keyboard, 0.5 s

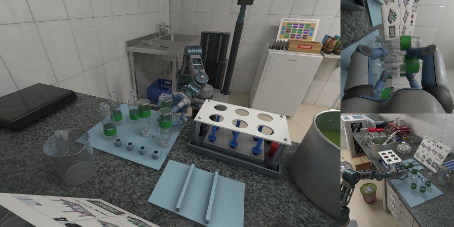R -10 382 576, -50 0 -87, -61 -71 35, 69, tips 0 -44 157, 44 0 157, 0 44 157, -44 0 157. Base. Camera 484, 1 55 84, 100 -1 0

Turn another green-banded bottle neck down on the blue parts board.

> f6 x15
